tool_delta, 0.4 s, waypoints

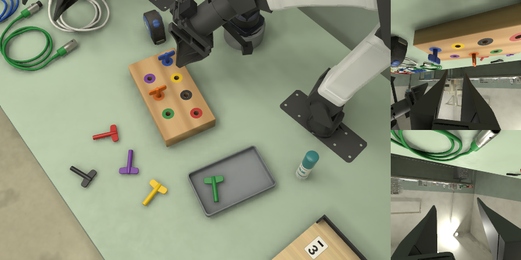R -363 671 660, -47 38 -79, 88 27 -40, 75. L -45 695 533, -75 65 -10, 0 -16 -99, 30. Camera 795, -2 89 46, 100 2 0

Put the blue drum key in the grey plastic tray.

L496467507505497486500
